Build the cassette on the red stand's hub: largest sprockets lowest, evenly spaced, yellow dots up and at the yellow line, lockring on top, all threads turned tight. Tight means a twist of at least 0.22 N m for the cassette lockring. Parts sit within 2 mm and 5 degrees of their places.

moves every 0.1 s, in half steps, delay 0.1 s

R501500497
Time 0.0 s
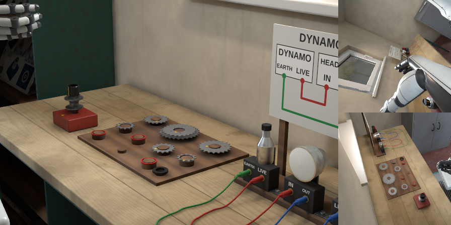C518 R397546646587484547549523416136t521485675i530648677m506649678r482650673l460647646e363523554

hold
R502498499i501500500m501500500r500485502l500497502
Ri503500500m502500500r501441491l502469509
Ri503500500m503500500r502416458l509424494
Rr503430424l510414454
Rr501468434l506445436
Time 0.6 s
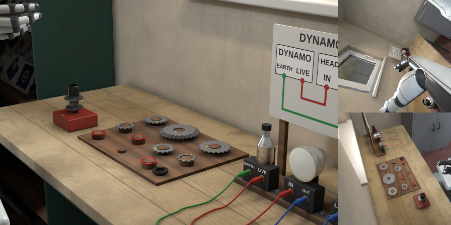C518 R397546646587484547550523416136t521485675i533648677m508649678r484573646l466588650e363523555

Rr501494466l501486452
Ri501500500r501500492l500501478
Ri501498501r501501497l501502491
R506502499496500502500t500506501i500491501m500494500
R514506501488502504500t500511502i500486501m500488500
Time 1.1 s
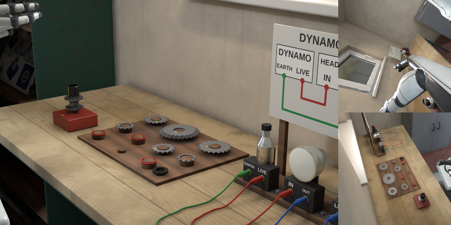C518 R397546646587485547550523416136t521484675i534647677m509649678r486557594l469555586e363523555

R522508504480504506500t500512501i500488500m500488500
R530512505472506508500t500513500i500490499m500488500
R534514504469506510500t500510500i500489500m500488500
R534514504468506512500t500511500i500489500m500488500
R536516504468506512500t500510500i500494500m500490500
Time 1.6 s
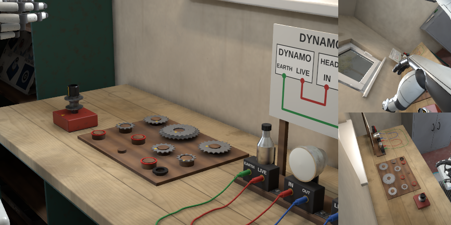C518 R404550648589502545545506411103t521503677i533626678m509629678r486557593l470556585e363523555

R536516504466504513500t500504500i500497500m500495500
R538516503467504515500t500503500i500499500m500497500
R537516501470504516500t500502500i500497500m500498500
R535518502468502517500t500513500i500493500m500494499r500500497l501500497
R534518500468502517500t500501500i500499500m500499500r500500501l501500500
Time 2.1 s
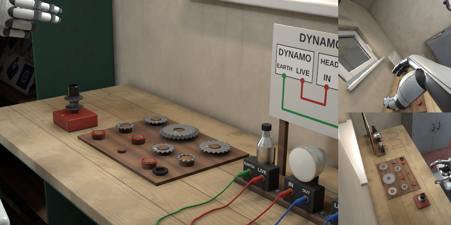C518 R415556649589527536541483410087t522512677i533620678m509621678r486557593l470556585e363523557

R535518497470500516500i500502500r500500501
R535518497471500518500l500500501
R534518496470500520500
R534518496470500520500
R533518494471498522500
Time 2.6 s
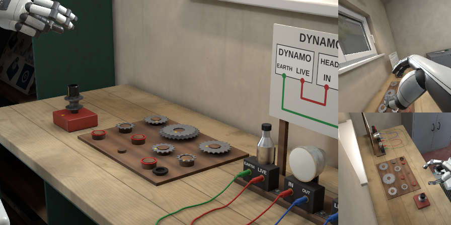C518 R424563648582551524545465418087t521512677i533620678m509620678r486557594l470556584e364523557

R533518494473498521500
R532518492474498523500
R529518491474496523500
R528516489475494525500
R528518489477494526500
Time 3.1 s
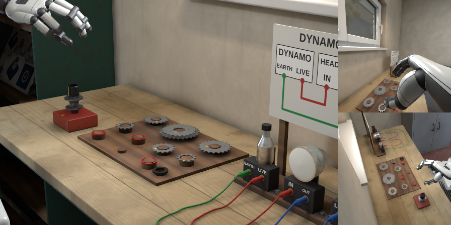C518 R431569646570570510555456429087t521512677i533620678m509620678r486557594l470556584e365524558

R528518489477494526500
R528518489477492526500
R527516490480492526500
R526516489480492526500
R526516489481490528500
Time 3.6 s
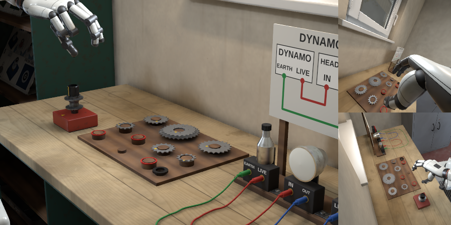C518 R438575643550587496570457443087t521512677i533620678m509620678r486557594l470556584e366524559

R523516488483488527500
R523514488486486528500
R523516488488486529500
R524514490488486529500
R524514490490484528500
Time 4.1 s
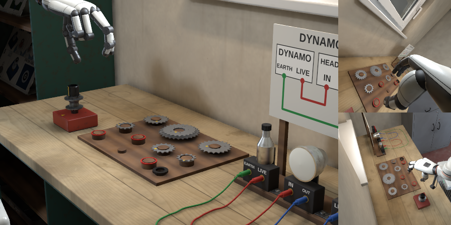C518 R444582640523596483587472460087t521512677i533620678m509620678r486557594l470556584e367524561

R525516491493482529500
R527516490494480528500
R528516492498480526500
R528516494501480527500
R531518495502478526500
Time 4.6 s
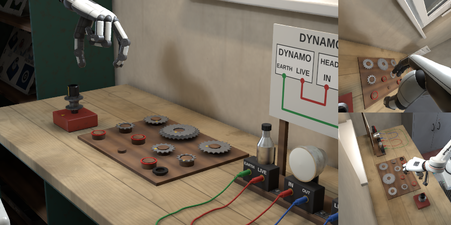C518 R450587638499597478598496478087t521512677i533620678m509620678r486557594l470556584e370524562

R536522495506476524500
R543526495509474520500
R550528496512472518500
R556532495516470514500
R566538492520472508500
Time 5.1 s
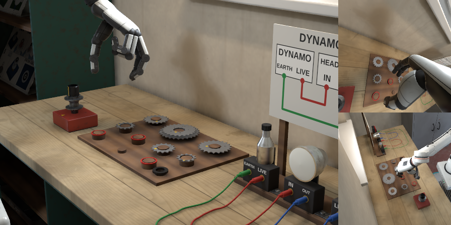C518 R461594637482596480598519504087t521512677i533620678m509620678r486557594l470556584e375525564

R578546488522472502500
R585550484521474498500
R588550478522478490500
R588550474521482484500
R585546468517486482500
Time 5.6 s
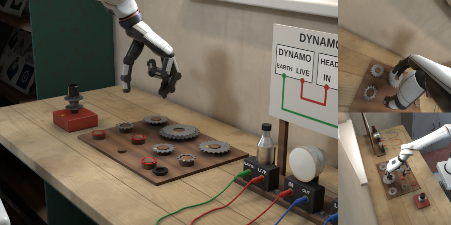C518 R481606635483598490593519531087t521512677i533620678m509620678r486557594l470556584e381526564

R583546465514490479500
R568536466512494480500
R548526472508496485500
R528514480505498488500
R510508490
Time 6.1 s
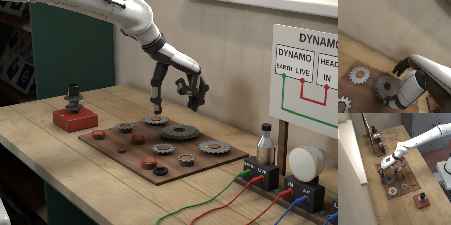C518 R503617628499600500591501542087t521512677i533620678m509620678r486557594l470556584e387527563

R503500496
hold
hold
hold
hold
hold
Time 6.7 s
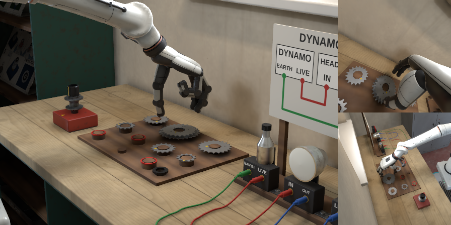C518 R504618627501600500591499542087t521512677i533620678m509620678r486557594l470556584e388527563

R496498497
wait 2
R499498498
hold
R499500498
R502514499
R504528500
R505542502
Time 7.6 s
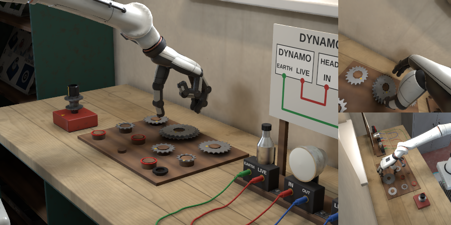C518 R504619627501600500591499542087t521512677i533620678m509620678r486557594l470556584e388527563

R505546502
R503538501
R501526497501500497500
R498520496
R497514499
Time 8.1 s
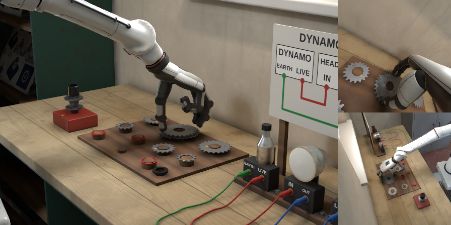C518 R506629628501600500591499542087t521512677i533620678m509620678r486557594l470556584e392529565

hold
Rt500501500m500501500
Rm501502500
hold
Rt501504500i500497500m500497500
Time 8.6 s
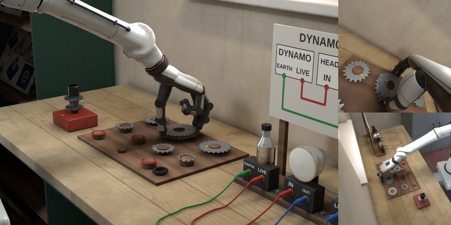C518 R506631628501600500591499542087t521512677i533620678m509620677r486557594l470556584e392529565

R496500497t501509500i500491500m500491500
R495496498t501512500i500494500m500488500
Rt500512500i500502500m500501500
R497498499t500501500i501500500m500499500
Rt500506500i500496500m500496499r500500499l500500499
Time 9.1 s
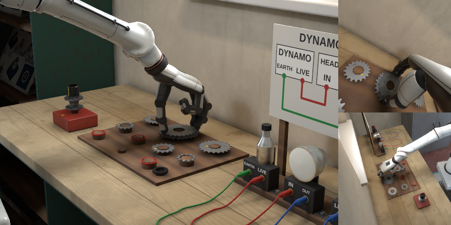C518 R505631628501600500591499542077t521519677i534617678m509617678r486557594l470556584e392529565

Rt501509499i499491500m500491499r500500496l501500496
Rt501514498i499492499m500491498
Rr500500496l501501496
Rr500500496l501501496
Rt501514499r500501496
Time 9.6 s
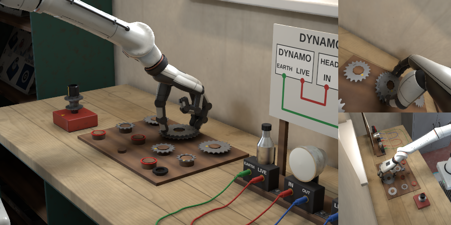C518 R506631628501600501591499542075t521518676i534613678m509616678r486557589l470556580e392529565

R499496498r500501496l500501497
R499488498r500501496l500501497
R497474499
R493454499r499501496l500501497
R483438502503502496500
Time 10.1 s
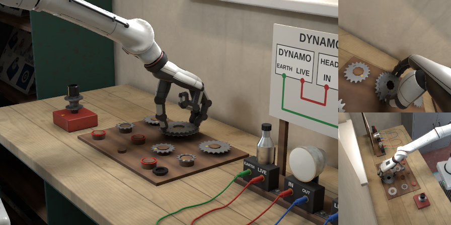C518 R505628628501600501591499542075t521518677i534613678m509616678r486558583l470558575e391528565

R464426505507504487500
R446426506511508478500r500502498l500501499
R442442506513510477500
R445458507514508479500
R446468509514508484500
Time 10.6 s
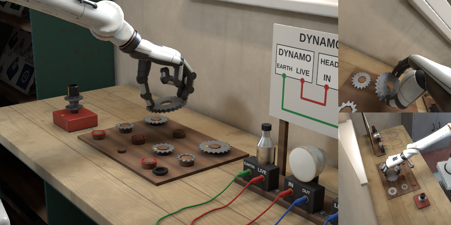C518 R496611630516598508592483536075t521518677i534613678m509616678r486560580l469559573e373524557

R439470510512510489500
R434472512510512490500
R426472514511514494500
R412472518511516499500
R404472520509518504500
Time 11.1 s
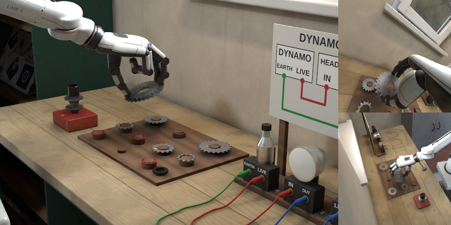C518 R477601634531593518591466522075t521518677i534613678m509616678r486560579l469560573e357524545

R399476522506520508500
R401484523500520513500
R407492525492518520500
R414496526485518526500
R422504524478516527500
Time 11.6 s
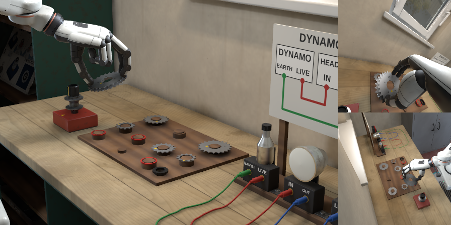C518 R450596640527595515596473503075t521518677i534612678m509616678r486560579l469560573e355526534

R440512519479510525500
R457518514484506517500
R474516507490502512500
R486510503
hold
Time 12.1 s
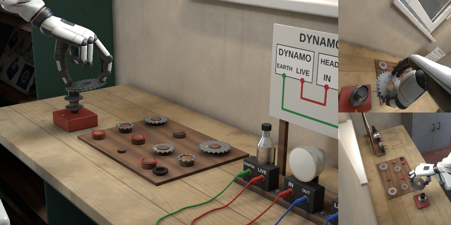C518 R437600643514599500599486498075t521518677i534612678m509616678r486560579l469560573e361524542

R499500498499500503500
R499500498499500503500
hold
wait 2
R501498497
R503498496
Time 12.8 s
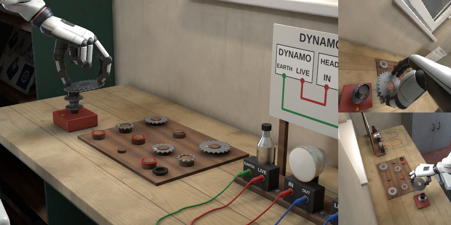C518 R437600643512599500599488498075t521518677i534612678m509616678r486560579l469560573e361524543

hold
hold
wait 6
R492500511
R484502525
R472504542
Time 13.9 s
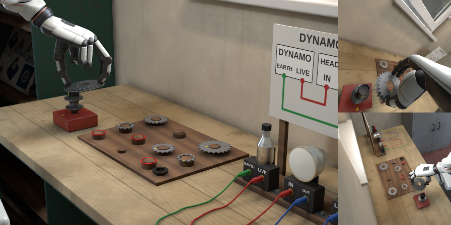C518 R437600643512599500599488498075t521518677i534613678m509616678r486560579l469560573e362524544

R463504554
R459506558
R462506556
R474510541
R484514522
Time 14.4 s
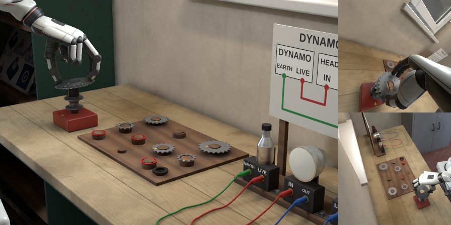C518 R427602658513599499599487498075t521518677i534612678m509616678r486560579l469560573e365523555

R495512507
R500508500
R503504496
R505502497
R510502497499500503500
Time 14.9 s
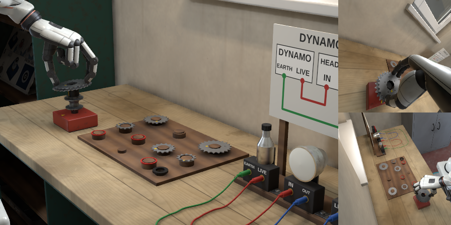C518 R425605662512599500599488498075t522518677i534612678m509615678r486560579l469560573e366524558

R512502496499500507500
R512504496499500512500
R510504497500500513500
R504500498501500511500
R501500497502500508500
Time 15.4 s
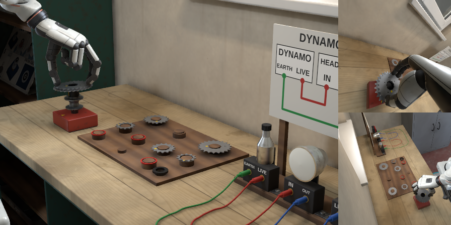C518 R426606662504600500600496498075t522517677i534612677m509615678r486560579l469560573e366524559

hold
hold
hold
hold
R499506498
R499516498
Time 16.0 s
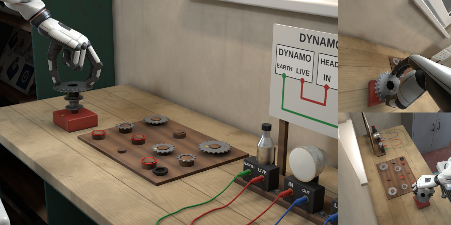C518 R426606662500600500600500498075t522517677i534612678m509615678r486560579l469560573e367524559

R499522498
R501520497
R501518497
R501516497
R501510497
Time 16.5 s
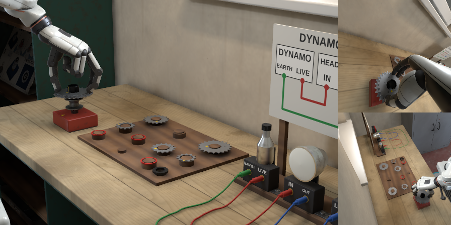C518 R426611662500600500600500498075t521518677i534612678m509615678r486560579l469560573e367524560

hold
hold
Rt501513499i499496500m500493499r500501501
Rt501507500i500500501m500497500r500499505l500500503
Rt500499500i500505500m500502500r500497512l502495507
Rt500497500i500506500m500503500r500499508l501496510
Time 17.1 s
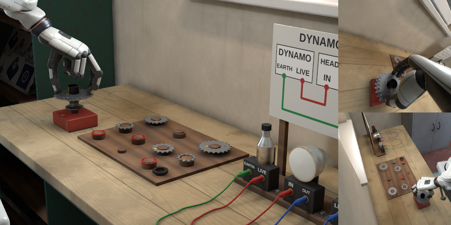C518 R426612662501600501600499498075t521518677i534612678m509615678r486560583l469559574e367524560

Rt500496500i500507500m500504500r500499504
Ri500506500r500500503l500500505
Rt500496500m500501500
Rr500500503
Ri500499500r500499502
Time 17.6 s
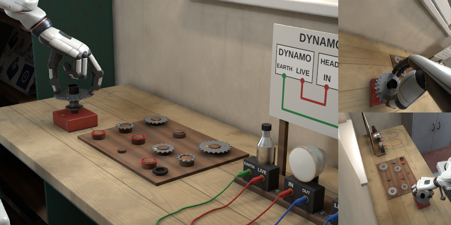C518 R427613662500600500600500498084t521515677i534620678m509619678r486558592l469555585e367524560

Ri500498500
R498490496
R498472496t501498499
R502454495t501499500
R505444488502500499500t500501500
R514458472508500494500
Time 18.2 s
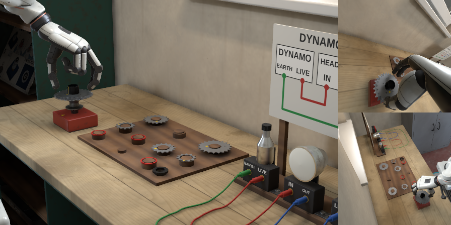C518 R426607661500600501600500498085t522513676i534619678m509619678r486557593l469555585e367524559

R526484450520500487500
R537512428522502486500t500501500
R544528417516504487500
R548540416504508491500
R547548418496514497500
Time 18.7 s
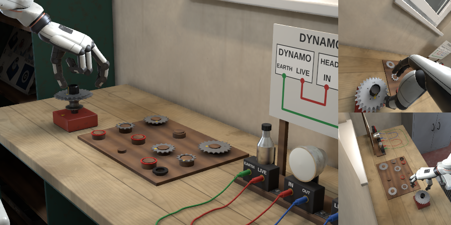C518 R433604650509599513600491497084t521514676i534619678m509619678r486557593l469555585e360524540

R546552428488516504500
R543556436481518510500
R535554452480516513500
R522546473487510509500
R510532485
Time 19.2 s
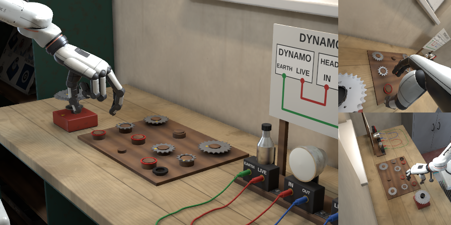C518 R446620629505600503599496484083t521514676i534619678m509619678r486557593l470555585e360524544

R504518491
R502506495497500499500
hold
hold
R500502500t500503500i500497500m500497500
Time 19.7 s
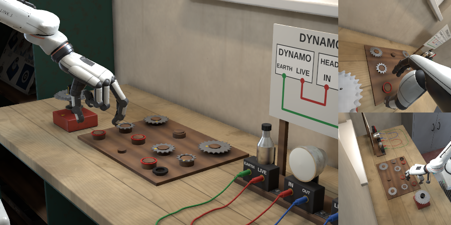C518 R448624627503600499598497483083t521514676i534619678m509619678r486557593l470555585e362523547

R499506498t500509500i500491500m500492500
R501508497t500512500i500488500m500488500
R501506497t500511500i500488500m500488500
R501506497t500510500i500489500m500488500
R498506496t500509500i500489500m500488500
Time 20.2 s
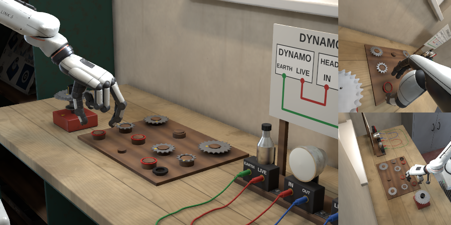C518 R448626627503600499598497483060t522525677i534607678m509607678r486557593l469555585e362523547

R498508496t500509500i500491500m500495500
R501506497t500508500i500496500m500495500
R502506499t500503500i500498500
R499506498t500499500i500501500m501500500
R499508498t500507498i500496499m500497499r500501499l501500499
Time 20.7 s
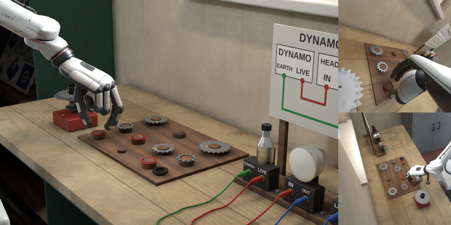C518 R448628627503600499598497483037t522537677i534595678m509595678r486557593l469555585e362523548

R499508498t500502500i500499500m500499500r500500501l501500500
R501506497t500506499i500498500m500497499r500500499l500500499
R501506497t501513497i499494499m500493498r500500496l500501497
R500508500t500498501i500501501m500500501r499500500l500500501
R500510500
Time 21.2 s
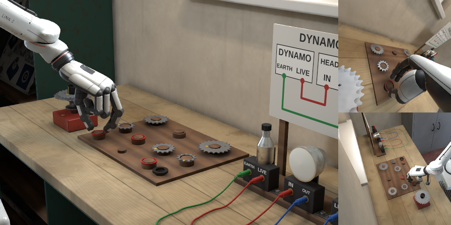C518 R448630627503600499598497483026t522544675i533592677m509592677r486557592l470556583e363523549

R499506498t499491502i501504501r500500503l500500502
Ri500501500m500502500
hold
hold
hold
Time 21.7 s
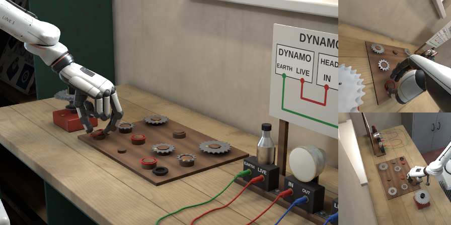C518 R448632627503600499598496483034t521539677i534594678m509594678r486557594l469556585e363523549

hold
Rt500503500i500497500m500497500
Rt500505500i500494500m500495500
Rt500505500m500495500
Rt500504500i500494500m500495500
Rt500504500i500494500m500495500
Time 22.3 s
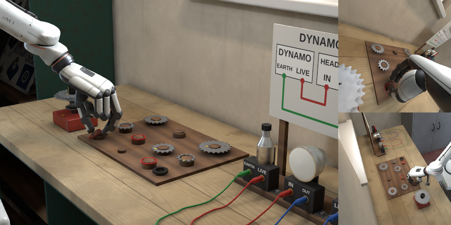C518 R448632627503600499598496483025t522543677i533589678m509590678r486557594l469556585e363523549

Rt500504500i500494500m500495500
Rt500504500i500494500m500495500
Rt500499500i500494500m500495500
Rt500498500i500494500m500495500
Ri500493500m500495500
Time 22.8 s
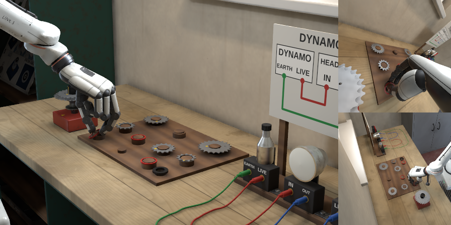C518 R448631627503600499598497483013t522547677i534579679m509581678r486557594l469556585e363523549

Rm500495500
Rt501511497i499494497m500495497r500500498l501500499
Rt502522493i497491495m499491494r500500496l501500496
Rt503530490i497488494m499487492r500500496
Rt502526491r500500496l501501496
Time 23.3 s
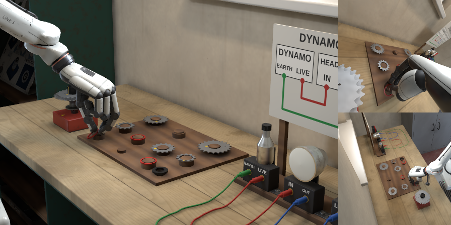C518 R448631627504600499598496483004t522551675i533574677m509579678r486557591l470556582e363523549

Rr500500496l501501496
Rr500500496
R500502500r500501496l500501497
Rr500501496l500501497
R500500500
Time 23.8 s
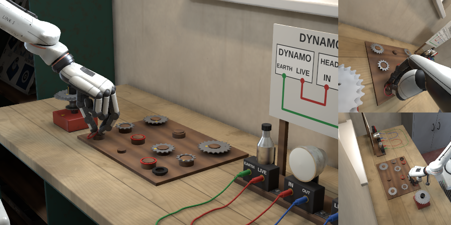C518 R448631627503600499598497483003t522552676i534574678m509579678r486557585l470557577e363523549

R500492500r499501497l500501497
R500482500
R499462503r499502498l500501498
R496444505502500499500
R489424513506498494500t502520492i497489496m499490496r500502498
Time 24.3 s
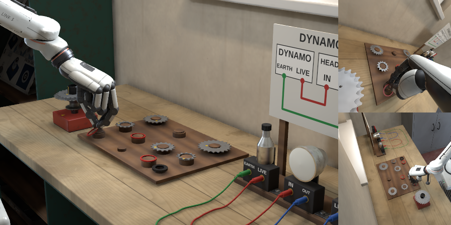C518 R448626627504600499598496483000t522560673i533571676m509572674r486559581l469559573e362523548

R481420524510496488500r500502498
R471422536514494484500t500493504i500502502m500505504r500498513l501496512
R462430548517492482500t500497503m500503503r500497514
R457442559514490484500i500502501m500502503
R454454567508490489500t500504501
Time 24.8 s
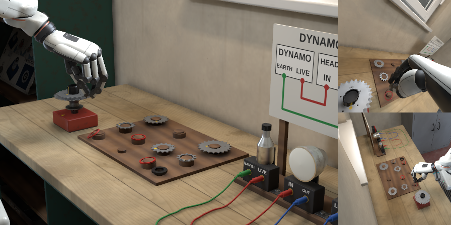C518 R441605637517598512598485486000t521556676i534573678m509574677r486557592l470555584e358525537

R464472560501490497500t501511497i499495498m500496498r500500499l500501499
R481490533t502521492i497490496m499490495r500500496l501500496
Rr500500496l501501496
R501500497t502518493r500500496l502501496
R501498497500500500500t502513495i499493497m500494497r500500497l501500497
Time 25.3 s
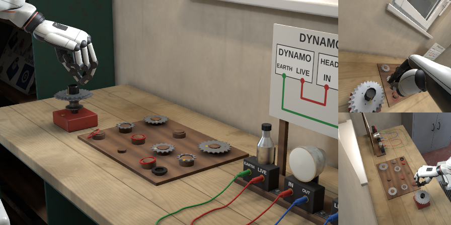C518 R435600647520597514598482491000t521561676i533572678m508572677r486557590l470556581e361524540

R500498496501504497500t501506497i500499499m500500499
R501498493503510496500t500490500i502513501m500514501r500500502l501500502
R502500487504520495500t499474501i502520501m500518501r500501505l500500503
R503506485508526494500t499471502i501525501m500525502
R501512486507530492500t500481501i499518500m500518501r500500503l500500503
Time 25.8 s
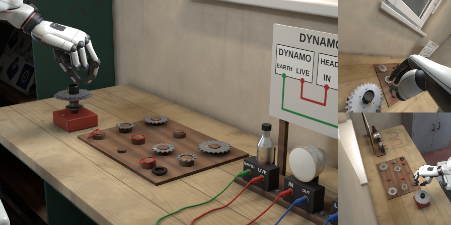C518 R435600646524596514596479480021t521545676i535587679m509587678r486557591l470556581e362524540

R501514486507534492500m500510500r500499502l500500503
R502514487508534494500
R504516486508534494500i500500499
R503516485508534494500
R503516485508534494500
